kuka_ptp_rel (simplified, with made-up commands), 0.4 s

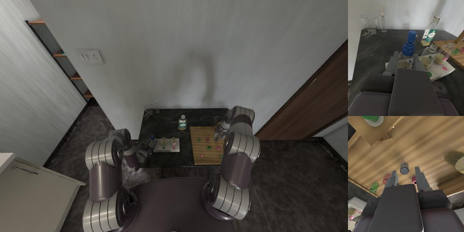R joints 29 61 23 64 0 32 0, 476 -420 68, 0 0 -100, -49 -87 0, 48. L joints 7 64 55 76 -36 -91 -9, 483 106 92, 85 -49 -19, -50 -86 -1, 39. Torso joints 764. Base. Head -6 49. Camera 21 -8 892, 66 -7 -75, -10 -100 0

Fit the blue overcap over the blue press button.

R: PTP_REL {A1 -0.24, A2 0.17, A3 -0.02, A4 -0.12, A5 -0.01, A6 -0.03, A7 0.25}
L: GRIP(0.2)
